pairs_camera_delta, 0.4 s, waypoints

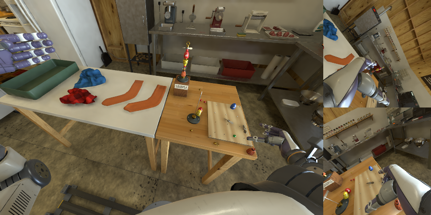R 421 107 524, -54 -17 83, 80 -43 43, 72, tips 15 -12 123, 15 106 124, 7 44 75, -10 40 67, -22 39 60. L -293 -146 258, 97 -22 11, 22 56 -80, 96, tips 15 12 123, 21 -106 124, 4 -106 125, -13 -107 122, -28 -104 102. Camera 1387, 0 -69 -73

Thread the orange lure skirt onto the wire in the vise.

R: position x=+41 y=+65 z=-33 rotation rx=-7.4 ry=+8.5 rz=-0.4 thumb thumb_x=+0 thumb_y=+0 thumb_z=+0 index index_x=+0 index_y=-1 index_z=+1 middle middle_x=+0 middle_y=+0 middle_z=+0 ring ring_x=+0 ring_y=+0 ring_z=+0 little little_x=+0 little_y=+0 little_z=+0 | L: position x=+0 y=+0 z=+0
